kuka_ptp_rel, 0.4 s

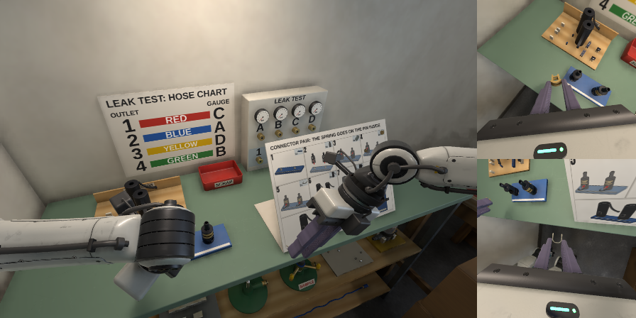R joints 106 71 -116 119 -75 57 -143, 404 -217 118, 9 43 -90, 8 -90 -42, 24. L joints 84 19 -95 114 55 -106 144, 454 97 114, 46 29 -84, 72 -67 17, 28. Torso joints 386. Base. Camera 156 -21 553, 80 -19 -56, -23 -97 0

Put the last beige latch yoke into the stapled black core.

R: GRIP(18.2)
L: PTP_REL {A1 -0.70, A2 -7.13, A3 -10.05, A4 -1.04, A5 -10.98, A6 0.48, A7 -4.10}
L: GRIP(21.4)
